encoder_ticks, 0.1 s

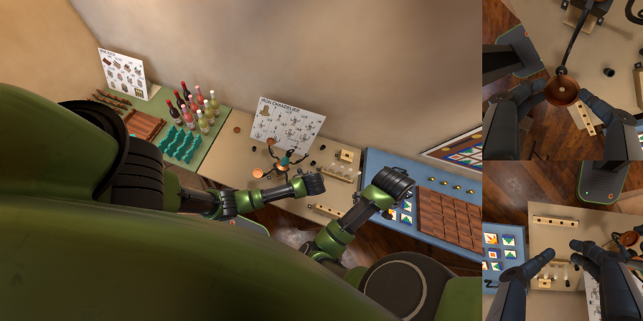R joints 21 -3 126 -32 -99 -135, 402 -400 1140, -1 3 -100, -21 98 4, 22, tips 0 -20 146, 12 19 146, -12 19 146. L joints -55 12 88 -17 -66 -153, 403 -189 1025, -3 2 -100, 87 -50 -3, 47, tips 0 32 145, 12 -32 146, -12 -33 146. Torso joints 844. Base. Camera 89 20 1828, 39 16 -91, 38 -92 0
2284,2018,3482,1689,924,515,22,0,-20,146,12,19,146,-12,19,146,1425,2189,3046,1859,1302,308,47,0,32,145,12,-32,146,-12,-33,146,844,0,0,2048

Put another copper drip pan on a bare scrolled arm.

2284,2018,3482,1689,924,515,22,0,-21,145,12,19,146,-12,19,146,1445,2173,3033,1867,1330,294,32,0,20,142,12,-21,144,-12,-22,144,844,0,0,2048
